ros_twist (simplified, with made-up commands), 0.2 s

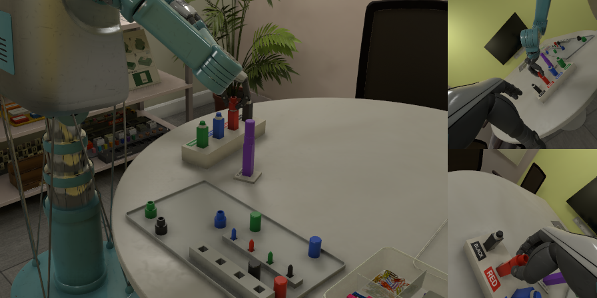R 389 -298 126, 0 0 -100, 50 -87 0, 20, tips 15 28 124, 21 64 125, 4 62 125. L 479 -11 234, 1 -26 -97, -4 97 -26, 96, tips 15 12 123, 21 -106 124, 4 -106 125. Base. Camera -721 -1360 747, 64 63 -45, 71 -70 2

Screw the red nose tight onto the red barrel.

right_twist: {linear: {x: 0.000, y: 0.000, z: 0.000}, angular: {x: 0.00, y: -0.01, z: 0.17}}
right_gripper: {position: 0.018}
right_thumb: {thumb_x: -0.005, thumb_y: -0.075, thumb_z: 0.020}
right_index: {index_x: 0.001, index_y: 0.046, index_z: 0.010}
right_middle: {middle_x: -0.004, middle_y: 0.031, middle_z: 0.010}
left_twist: {linear: {x: 0.000, y: 0.000, z: 0.000}, angular: {x: 0.00, y: 0.00, z: 0.00}}
left_gripper: {position: 0.096}
left_thumb: {thumb_x: 0.000, thumb_y: 0.000, thumb_z: 0.000}
left_index: {index_x: 0.000, index_y: 0.000, index_z: 0.000}
left_middle: {middle_x: 0.000, middle_y: 0.000, middle_z: 0.000}
cmd_vel: {linear: {x: 0.000, y: 0.000}, angular: {z: 0.00}}
